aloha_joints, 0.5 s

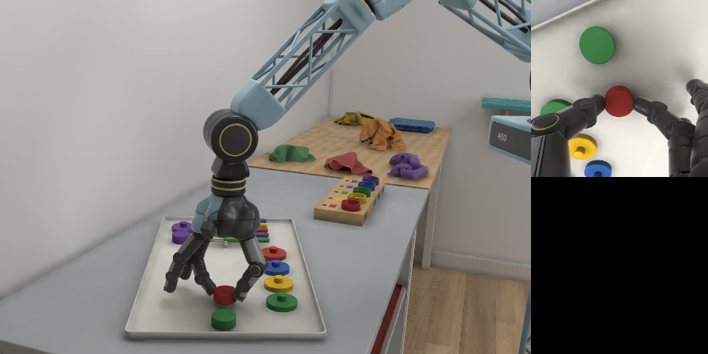R joints -20 60 -10 77 12 43 36, 840 190 40, 1 0 -100, 87 -50 1, 34, tips 0 -30 176, 30 95 176, 0 27 178, -30 96 176. Torso joints 553. Base. Camera 962 1182 510, -18 -95 -25, -98 18 4
[-0.342, 1.056, -0.170, 1.343, 0.215, 0.752, 0.626, 0.22, 0.000, -0.030, 0.176, 0.030, 0.095, 0.176, 0.000, 0.027, 0.178, -0.030, 0.096, 0.176, 0.553, 0.000, 0.000, 0.000]

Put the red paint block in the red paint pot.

[-0.273, 0.914, -0.158, 1.603, 0.210, 0.632, 0.532, 0.13, 0.000, -0.022, 0.174, 0.030, 0.094, 0.176, 0.000, 0.016, 0.175, -0.030, 0.096, 0.176, 0.553, 0.000, 0.000, 0.000]
